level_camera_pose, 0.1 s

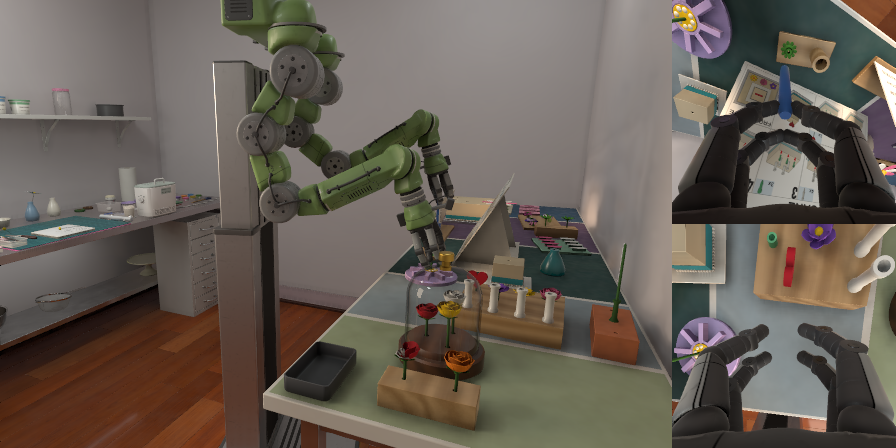R 247 323 1050, 37 93 -5, -32 8 -94, 31, tips 18 -24 146, 18 23 147, -18 23 147, -18 -23 147. L 354 237 1425, 30 95 -4, 0 4 100, 8, tips 18 13 144, 18 -11 144, -18 -4 142, -18 4 142. Base. Camera 437, 0 22 98, 100 -1 0
R562581513537593495468508406031t500500500i500500500m500500500r500500500 L589559606530595496500504600008t500500500i500500500m500500500r500500500 B500500500

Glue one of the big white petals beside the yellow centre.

R562581512537593495468508406032i500501500m500501500r500499500 L591558618530595507475501597000t500467479i500545465m500538469r500462469
